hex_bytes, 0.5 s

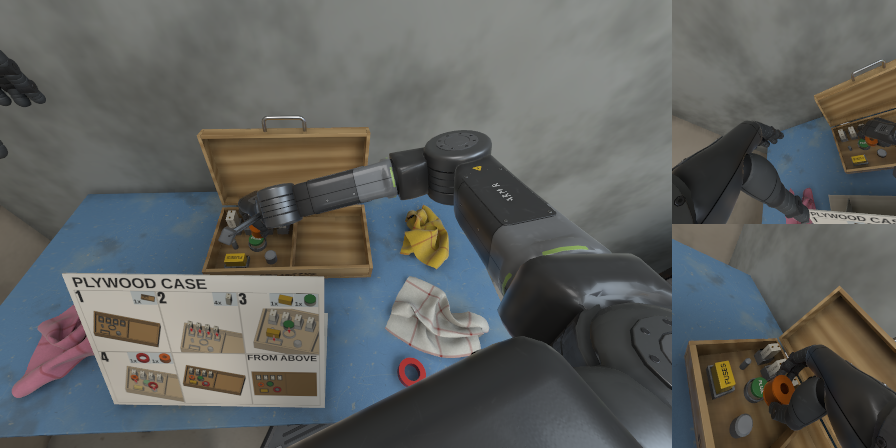R -194 527 422, -8 99 13, -66 -16 74, 35, tips 15 21 124, 24 70 125, 6 71 125, -10 42 56, -22 42 51. L -352 153 274, 0 100 0, 37 0 -93, 96, tips 15 12 123, 21 -106 124, 4 -106 125, -13 -107 122, -28 -104 102. Base. Head -22 50. Camera 648, 0 77 63, 100 -1 0

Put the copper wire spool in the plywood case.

A62A259267F381B717CB08008008008008008008008008008008008008008008007FC800800800800800000800800800800800800800800800800800800800800800800800800800800
